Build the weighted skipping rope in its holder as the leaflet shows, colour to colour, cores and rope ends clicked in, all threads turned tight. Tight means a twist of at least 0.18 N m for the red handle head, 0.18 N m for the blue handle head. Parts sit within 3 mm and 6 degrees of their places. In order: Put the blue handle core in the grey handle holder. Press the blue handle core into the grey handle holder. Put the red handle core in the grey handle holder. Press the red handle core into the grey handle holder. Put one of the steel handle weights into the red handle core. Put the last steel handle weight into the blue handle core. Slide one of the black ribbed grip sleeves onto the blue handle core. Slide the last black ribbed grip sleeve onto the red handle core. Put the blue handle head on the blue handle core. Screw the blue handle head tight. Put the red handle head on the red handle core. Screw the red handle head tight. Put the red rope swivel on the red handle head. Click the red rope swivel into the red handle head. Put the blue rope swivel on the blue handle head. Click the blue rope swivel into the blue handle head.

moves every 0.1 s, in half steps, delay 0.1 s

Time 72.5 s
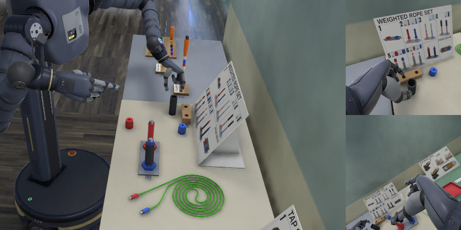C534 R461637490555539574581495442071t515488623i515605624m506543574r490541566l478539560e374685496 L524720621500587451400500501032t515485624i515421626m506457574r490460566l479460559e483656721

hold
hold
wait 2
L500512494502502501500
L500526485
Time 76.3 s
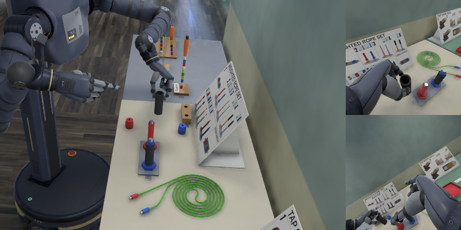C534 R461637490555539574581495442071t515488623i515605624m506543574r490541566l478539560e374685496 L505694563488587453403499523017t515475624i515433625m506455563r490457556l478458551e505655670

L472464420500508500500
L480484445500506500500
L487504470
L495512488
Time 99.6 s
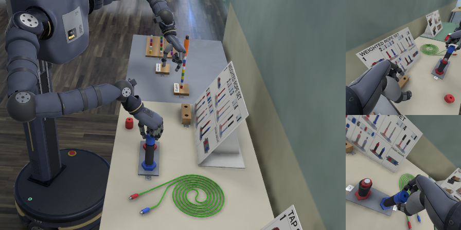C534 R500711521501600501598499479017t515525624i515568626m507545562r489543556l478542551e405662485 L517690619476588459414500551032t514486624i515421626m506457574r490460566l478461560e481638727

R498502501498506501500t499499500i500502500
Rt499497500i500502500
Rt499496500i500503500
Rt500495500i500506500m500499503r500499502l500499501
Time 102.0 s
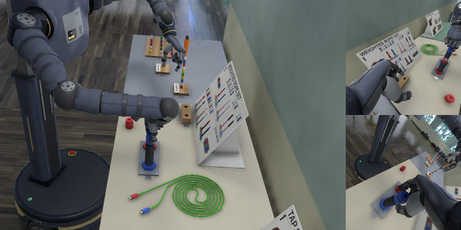C534 R500711521501600501448500586026t515518624i515576626m506544574r490541566l479539559e441655503 L517689619476588459414500551032t514486624i515421626m506457574r490460566l478461560e481638727

R498500499498396501500t500505500i500495500e559468551
R498500499498404501500e542456536
R499498496496418501500i500494500
R499498498498446501500t500500501i500494500
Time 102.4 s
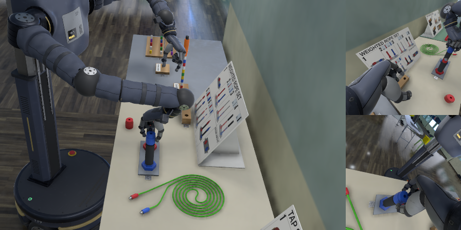C534 R500711521500600500403500524020t515522624i515571626m506544574r490541566l479539559e450648511 L517690619476588459414500551032t514486624i515421626m506457574r490460566l478461560e481638727

R500500500500472500500t500498500i500494500
R500502500500492500500i500497500
R501502498498510499500t500508498i500492498m500500499
R501500498498538499500t501516497i502486496m501500497r500500497l500500498
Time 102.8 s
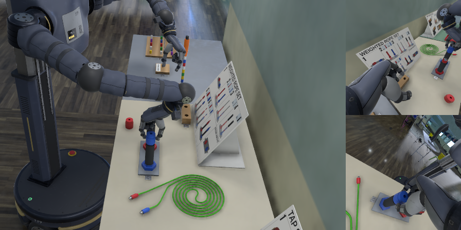C534 R500711521500600500401500512020t515521624i515568626m506544574r490541566l479539559e450648512 L517689619476588459414501551032t514486624i515421626m506457574r490460566l478461560e481638727

R501500498500562500500t501517497i502484495
R500500500500586500500m500500497r500500497l501500497
R500502500501602498500t503517496i502482494m500500497r500500497e457514453
R498502499501608498500m500500497l501501497
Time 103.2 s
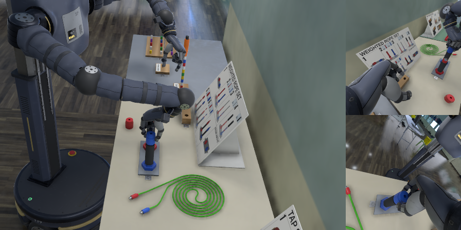C534 R500711521500600499425500567017t514524624i515567625m506544570r490540562l479539556e445651506 L517690619476588459414500551032t514486624i515421626m506457574r490460566l478461560e481638727

R498502499501608498500m500500497r500500497
R501502498502608501500t503518496m500500497l500500498e416510434
R501502498502608501500m500500497r500501497l500500498
R499502498501608498500
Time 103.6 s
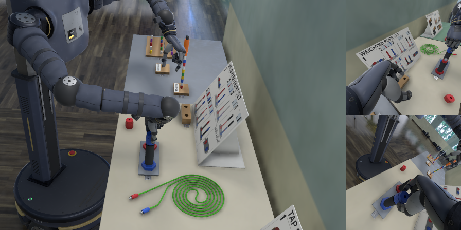C534 R500711521499600500495500600016t514524624i515567625m507544566r490541559l479539553e429653493 L517690619476588459414500551032t514486624i515421626m506457574r490460566l478461560e481638727

R498502499501608498500m500500497r500501498l500501498
R496502499501604498500e412488458
R496502499501596498500
R498502499501588498500t503516496m500501499r499501499l500501499
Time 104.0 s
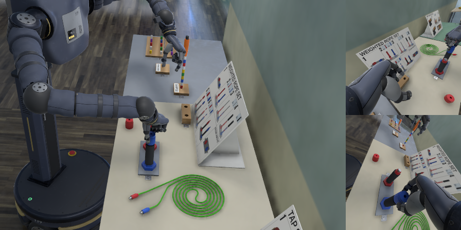C534 R500711521499600500558501582016t514525624i515568625m507544563r490541557l479540551e411651484 L517690619476588459414500551032t514486624i515421626m506457574r490460566l478461560e481638727

R498502499500578500500
R496502499500574500500e471498492
R496502501498574499500e479526501
R496502501498578499500e483550508
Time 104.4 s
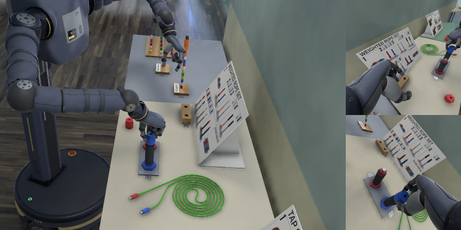C534 R500711521499600500595501530017t514525624i515568625m507545562r490542556l478541551e405651482 L517690619476588459414500551032t514486624i515421626m506457574r490460566l478461560e481638727

R498502501499578498500e494562515
R498502499499568498500e505556518
R498500501498554499500t502511497i502487497
R498502501498532501500t501503499i501496499
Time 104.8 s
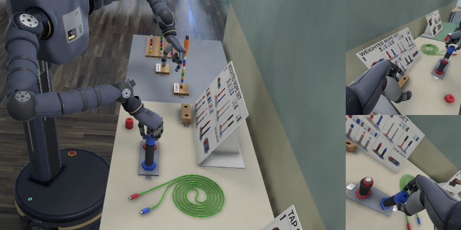C534 R500711521501600501599500486017t515525624i515568625m507545562r490542556l478541551e405662485 L517690619476588459414500551032t514486624i515421626m506457574r490460566l478461560e481638727

Rt500499500i500501500
Rt500498500i500502500
R498500501500500500500t500497500i500503500
Rt500496500i500504500m500500501
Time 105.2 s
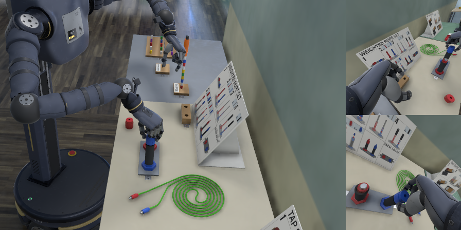C534 R500711521500600500597500476020t514523624i515571625m507545562r490542556l478541551e406663486 L517690619476588459414501551032t514486624i515421626m506457574r490460566l478461560e481638727

Rt500495500i500505500m500499505r500498503l501498502
R500500500i500503500m500498507r500498506l500498505
R500500500500494500500m500498507r500499505l500499504
R500500500500476500500t501499500m500500506l500500503
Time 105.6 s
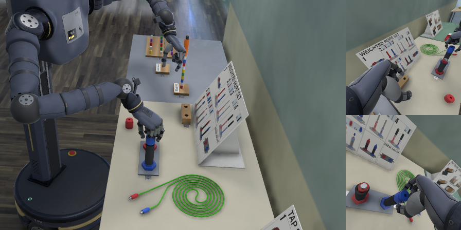C534 R500711521500600500598500478026t514518624i515576625m507543569r490540561l478539555e405663486 L517690619476588459414500551032t514486624i515421626m506457574r490460566l478461560e481638727

R500500500500456500500r500500502l500501503
R498500499500436500500m500501503r500500502e488460484
R498500499500422500500r500500502l501500502e500440484
R501498496500420500500r500500502e509446488
